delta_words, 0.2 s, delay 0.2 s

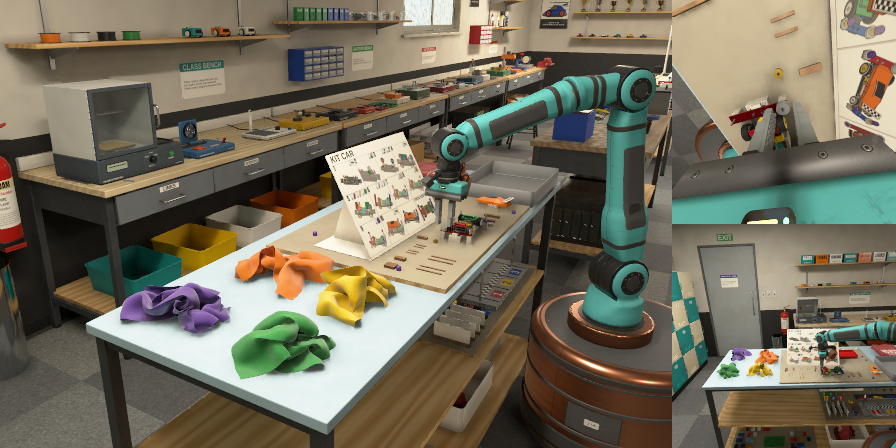R 311 552 1580, 0 100 0, -81 0 59, 26. Base. Camera 618, 0 33 94, 100 0 0

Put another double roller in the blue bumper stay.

R right 30 up 34 away 75 ccw 30 close 1
